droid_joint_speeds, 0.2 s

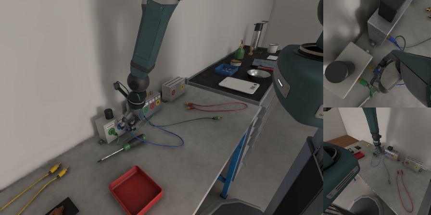R joints -7 68 92 9 119, 615 87 42, 38 57 -73, -18 -72 -67, 1, tips 18 34 105, 19 56 108, 7 45 63. Torso joints 858. Base. Camera 247 515 504, 35 -76 -54, -91 -41 -2

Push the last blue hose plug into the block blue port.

[0.01, 0.01, -0.06, 0.05, -0.01, 1.00, -0.005, -0.042, 0.025, -0.011, 0.033, 0.032, 0.000, 0.002, -0.006, 0.000, 0.000, 0.000, 0.00]
